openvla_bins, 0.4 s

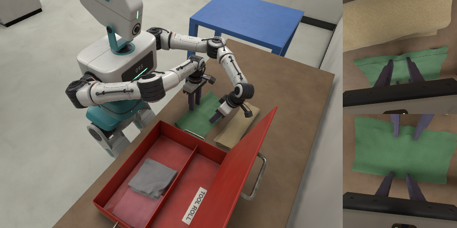R 119 -45 1199, 5 68 73, -65 58 -49, 42. L 214 17 1147, -29 42 86, -65 57 -50, 42. Base. Camera 904, 1 -65 -76

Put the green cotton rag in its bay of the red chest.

128 132 132 128 128 128 83 128 130 132 128 128 128 83 128 128 128
